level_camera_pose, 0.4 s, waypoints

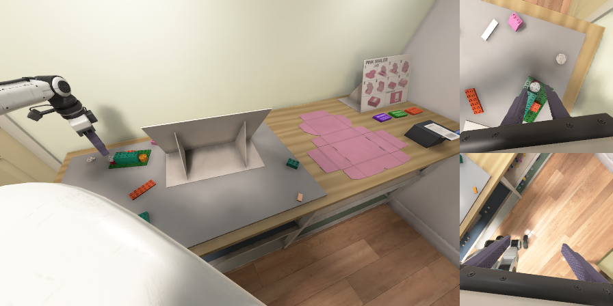R 443 257 -35, 0 100 0, 77 0 -63, 128. L -521 465 474, 0 100 1, -69 -1 72, 44. Base. Head 30 46. Camera 563, 0 72 70, 100 0 0
R611564241500600500577500437128 L370616368500600501431499572044 B500500500 E500500

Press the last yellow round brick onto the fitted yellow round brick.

L369616368499600501405499531044 E499500
